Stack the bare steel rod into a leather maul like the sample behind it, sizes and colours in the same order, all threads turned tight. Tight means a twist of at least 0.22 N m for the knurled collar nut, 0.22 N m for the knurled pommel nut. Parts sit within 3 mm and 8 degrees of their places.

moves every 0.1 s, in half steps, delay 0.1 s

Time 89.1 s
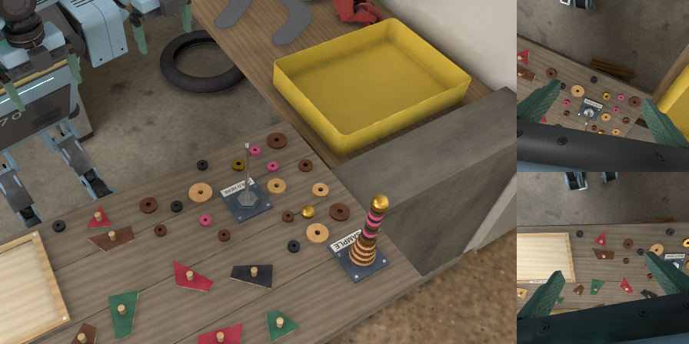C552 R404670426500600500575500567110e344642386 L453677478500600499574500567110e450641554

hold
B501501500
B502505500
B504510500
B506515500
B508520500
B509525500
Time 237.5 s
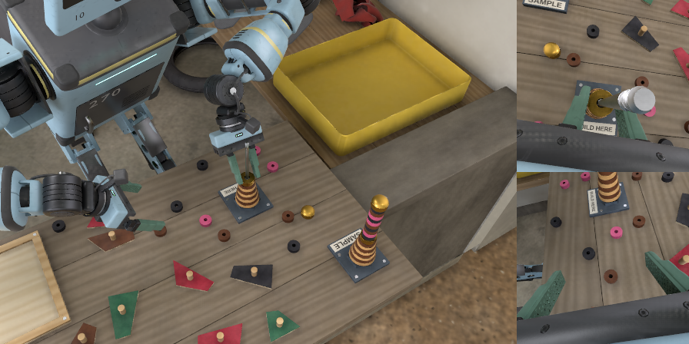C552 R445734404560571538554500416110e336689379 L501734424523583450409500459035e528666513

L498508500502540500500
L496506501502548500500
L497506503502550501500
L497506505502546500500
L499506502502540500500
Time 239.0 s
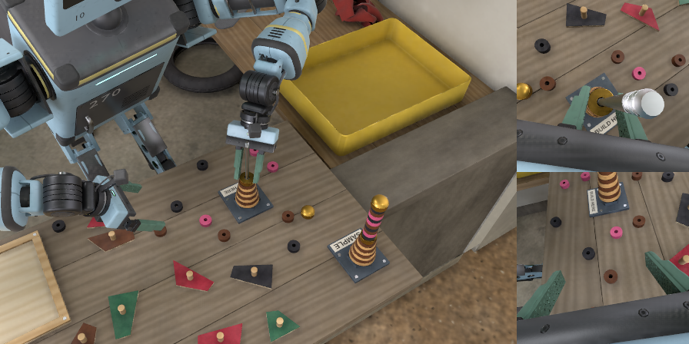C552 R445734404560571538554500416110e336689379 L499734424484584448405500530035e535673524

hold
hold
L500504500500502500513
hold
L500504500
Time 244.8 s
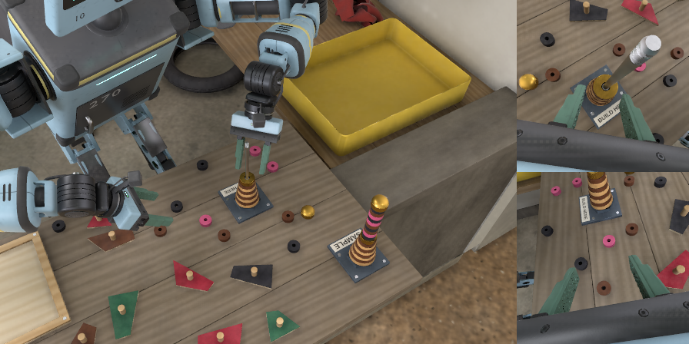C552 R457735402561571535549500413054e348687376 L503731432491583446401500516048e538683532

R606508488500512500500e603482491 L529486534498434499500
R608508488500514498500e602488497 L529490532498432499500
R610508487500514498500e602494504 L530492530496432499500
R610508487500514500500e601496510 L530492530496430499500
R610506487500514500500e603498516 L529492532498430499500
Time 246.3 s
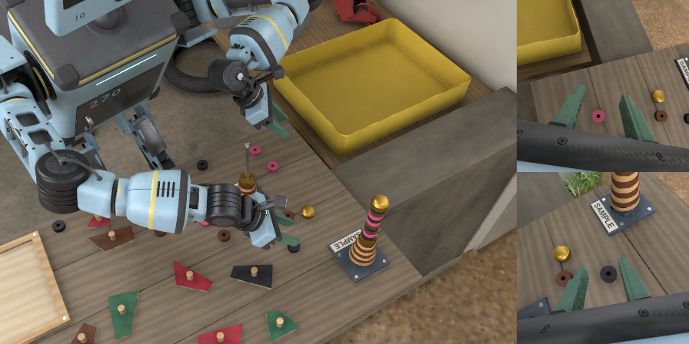C552 R526746394569571515521500402041e413693391 L524725460560579510516500401048e530665518

L517500537501432498500e485480483
L515500537501432498500e486482485
L513500538501432498500e489486488
L513500536501432496500e494494493
L513502534501432498500e501506498
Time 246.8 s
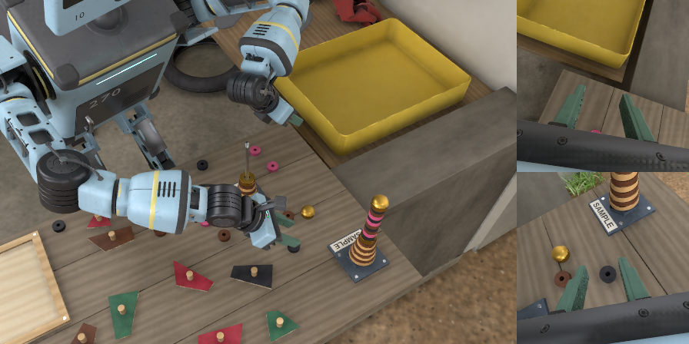C552 R526746394569571514521500402041e413693391 L528725470544577546572500431048e527661515

L513504534501432498500
L511506534501434498500
L508506533501434498500
L508504531502432500500e512514516
L509506529502432500500e511510520
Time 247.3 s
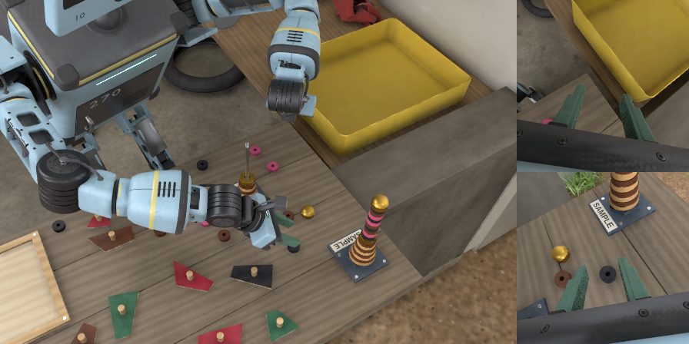C552 R526746394569571514521500402041e413693391 L531726479508576564599500487048e530665518

L509508529504434499500
L507508527502434500500
L508506525502432500500
L508506523502432500500
L508508523502432500500
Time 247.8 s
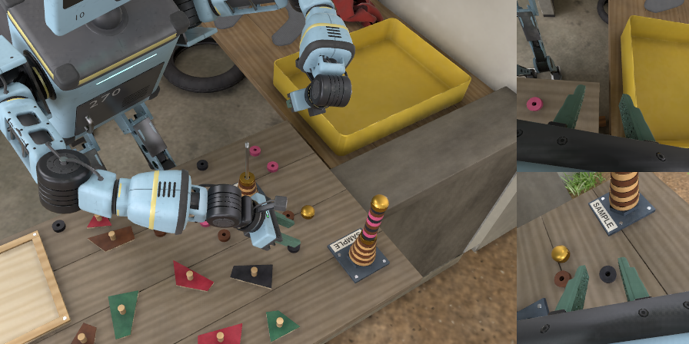C552 R526746394569571514521500402041e413693391 L533728486468574559587500548048e534670526

L510510522502432501500
L511510520502432501500
L513510518500432500500
L513508518500434500500
L513508518500434502500e505532579
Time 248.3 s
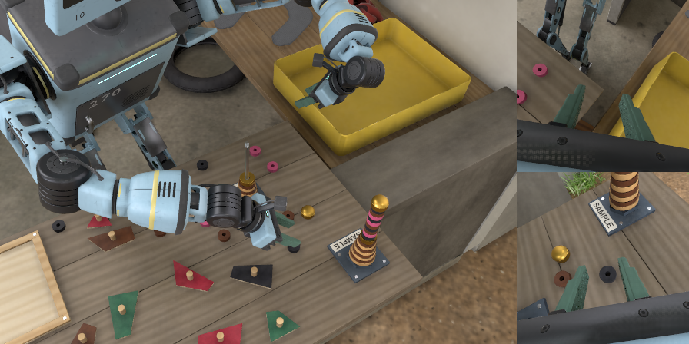C552 R526746394569571514521500402041e413693391 L536730491438573529541500591048e537676543

L514510515500432502500e503544586
L516510515500432502500e496532583
L518510514500436502500e490532583
L515510513500440500500e487536580
L515508511500450500500e484526568
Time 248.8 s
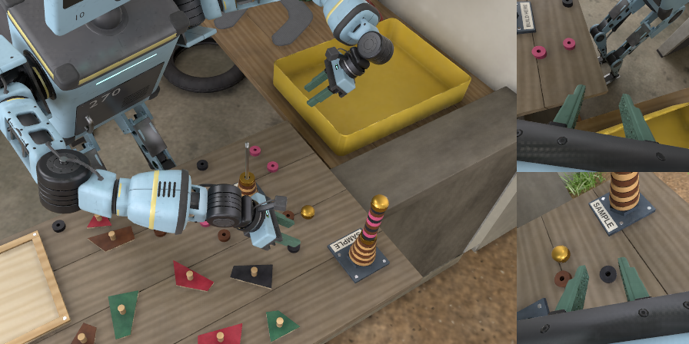C552 R526746393569571514521500402041e413693391 L541733495431571488482499598048e536685565

L513506509498462500500e485512549
L507502504498478500500e491508529
hold
L500500500500498500500
hold
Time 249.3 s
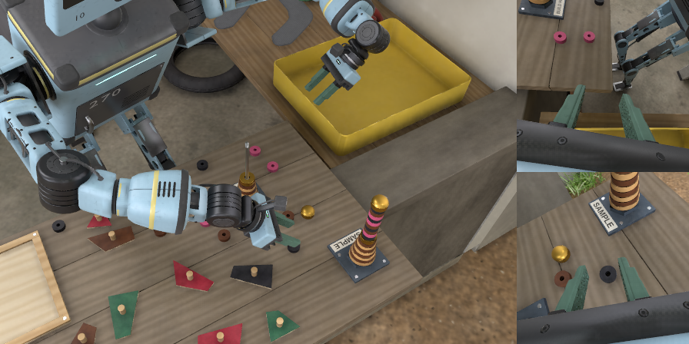C552 R526746394569571514521500402041e413693391 L543734496434571474463500593048e534688572

L500500500
R504514499
R510534500
R513546501
R510542500
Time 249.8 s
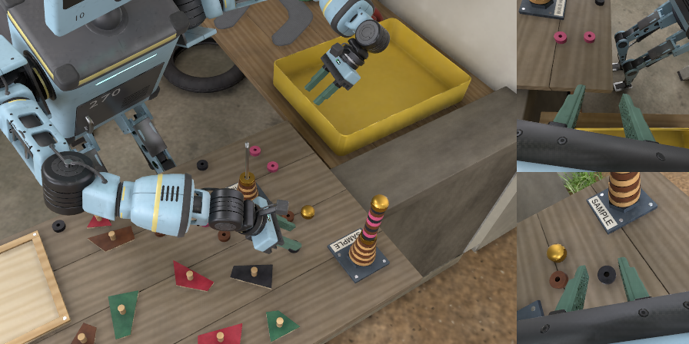C552 R528752393569571514521500402041e415697392 L543734496434571474463500593048e534688572

R506534501
R502524500
R502514500
R500510500
hold
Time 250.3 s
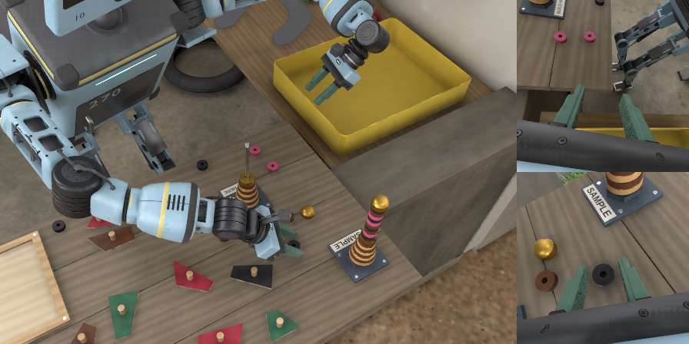C552 R529758393569571514521500402041e417701393 L543734496434571474463500593048e534688572

hold
R500500500500500500477
hold
hold
hold
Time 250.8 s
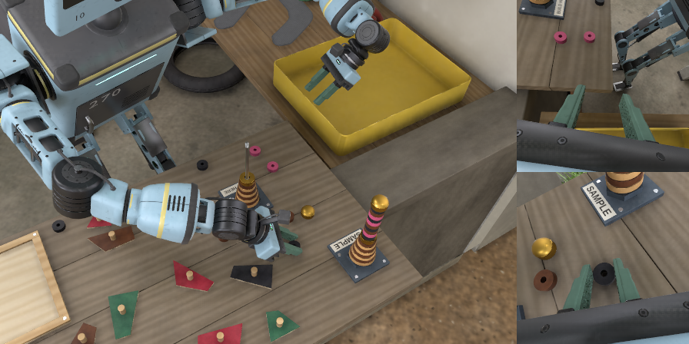C552 R529758393569571514521500402028e417702393 L543734496434571474463500593048e534688572

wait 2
R500480500
R500460500
R494450499500504500500
R484452500500506500500
R459446502500506500500
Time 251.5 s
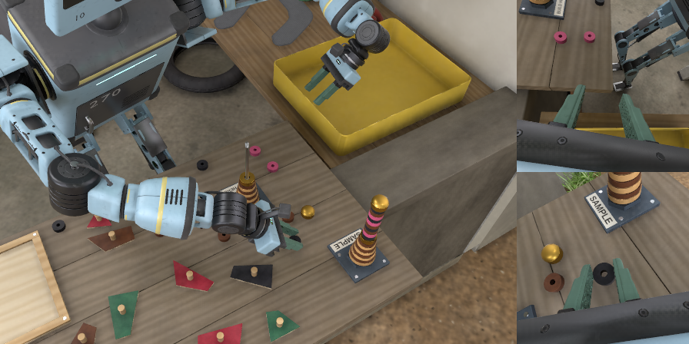C552 R528750394569571513519500402028e414694391 L543734496434571474463500593048e534688572

R434440508500506500500
R418436510500506500500
R415438513500508500500
R417438516502508501500
R421438524500510502500e434418498
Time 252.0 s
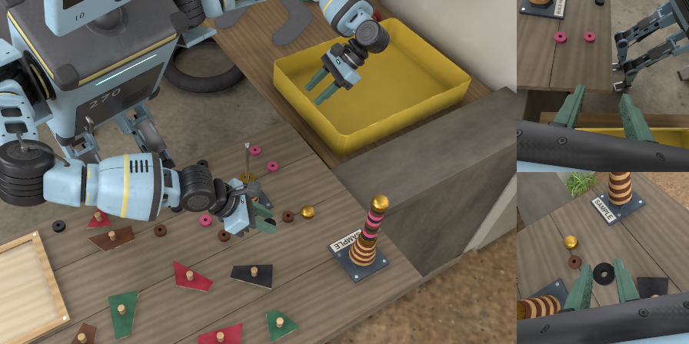C552 R509734396571570508512499401028e395673384 L543734496434571474463500593048e534688572

R428438534500512502500e442424506
R437436546500516500500e448442507
R448436556500520500500e462464505
R460436563500522500500e479476505
R470438571500524502500e499478511
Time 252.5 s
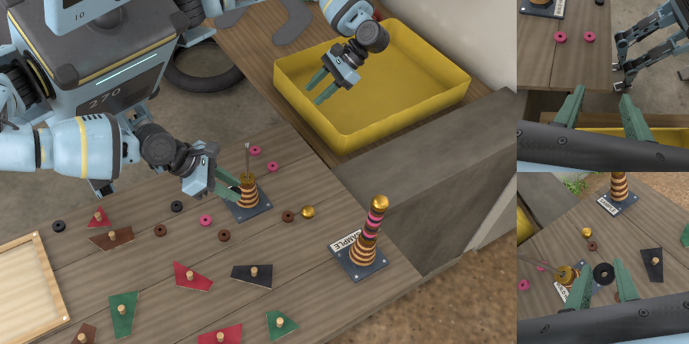C552 R492717408571570498497500400028e383659385 L543734496434571474463500593048e534688572

R480438577500526500500e520484514
R488440575500526500500e537490518
R496446567500526500500e547488523
R505462546500520500500e545492522
R513478526500512500500e532498515
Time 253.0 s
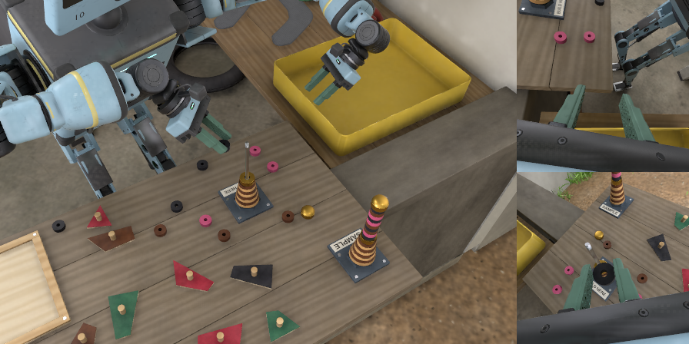C552 R489701427569570482475500403028e392655390 L543734496434571474463500593048e534687572

R515490509502508500500
R515496501
R510498500500502500500
hold
hold
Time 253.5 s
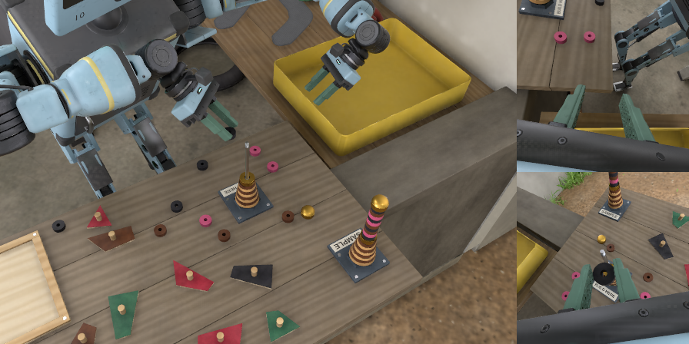C552 R492699429567571478469500405028e395655392 L543734496434571474463500593048e534688572

hold
R524500490498500492500
R547500482497500486500
R548502484497500486500
R533502490496500491500
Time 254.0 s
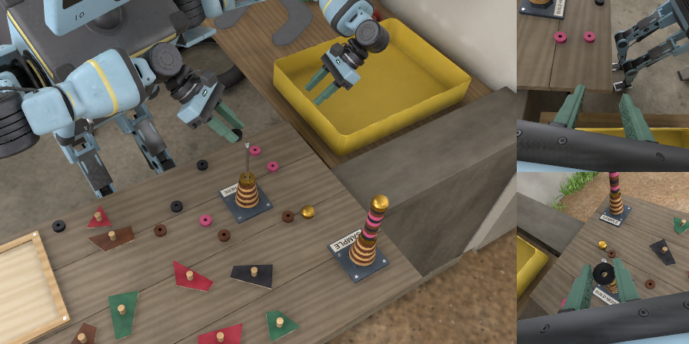C552 R498699426571566477469500405028e398658392 L543734496434571474463500593048e534688572

R515504494
R503506497500500498500
R500510500
R498514500
R500512500
